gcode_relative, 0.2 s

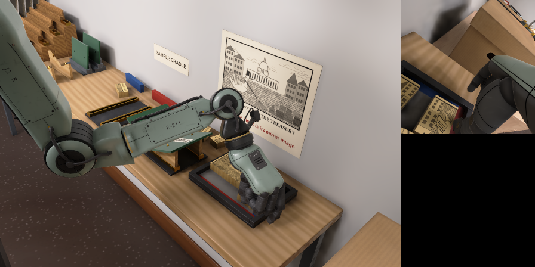R 285 -499 42, 0 1 -100, -51 -86 -1, 40, tips 19 16 149, 19 97 150, 8 52 89, -13 48 79. Base. Camera -346 -540 646, 80 25 -55, 32 -95 5

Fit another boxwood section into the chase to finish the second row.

G91 G1 X9.2 Y-5.0 Z-0.6 A0.0 B0.0 C0.0 S39.9
